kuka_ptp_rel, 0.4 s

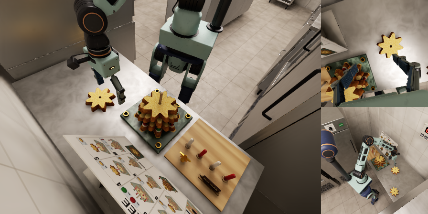R joints -14 38 -40 105 32 49 -22, 492 -132 134, 0 1 -100, -33 -94 -1, 120. Torso joints 432. Base. Camera 781 153 608, -55 -14 -82, -40 91 11

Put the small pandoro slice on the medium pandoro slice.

PTP_REL {A1 11.52, A2 5.62, A3 3.69, A4 -2.74, A5 3.03, A6 -2.88, A7 -9.72}
GRIP(119.4)
